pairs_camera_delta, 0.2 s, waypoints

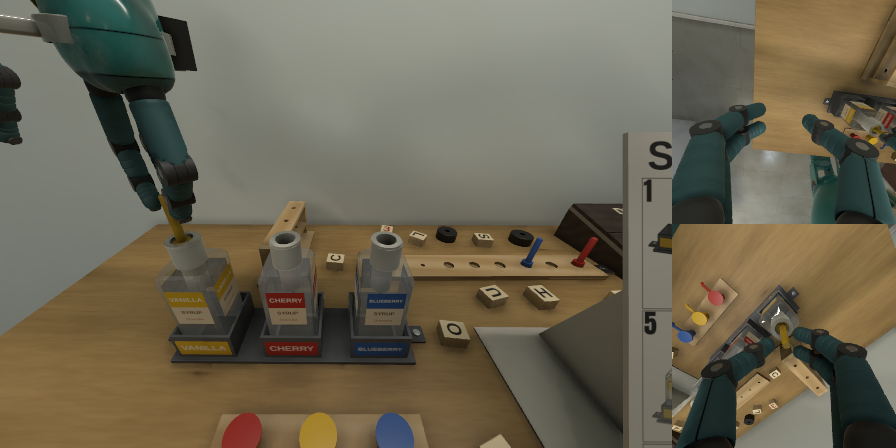R -155 -25 210, -7 84 54, -75 -40 52, 20, tips 0 -19 146, 12 18 147, -12 18 146. L -367 -96 224, 0 87 50, 100 -4 7, 40, tips 0 29 145, 12 -28 147, -12 -28 146. Base. Head 0 30. Camera 286, 0 -87 -50

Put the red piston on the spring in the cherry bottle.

R: position x=+0 y=-5 z=-3 rotation rx=-0.5 ry=+0.2 rz=-0.4 grip=+1 thumb thumb_x=+0 thumb_y=+0 thumb_z=+0 index index_x=+0 index_y=+0 index_z=+0 middle middle_x=+0 middle_y=+0 middle_z=+0 | L: position x=+0 y=+0 z=+0 rotation rx=-0.3 ry=+0.0 rz=+0.1 grip=+1 thumb thumb_x=+0 thumb_y=+0 thumb_z=+0 index index_x=+0 index_y=+0 index_z=+0 middle middle_x=+0 middle_y=-1 middle_z=+0 | base forward=+0 left=+0 turn_left=+0.0 | head pan=-0.1 tilt=+0.0
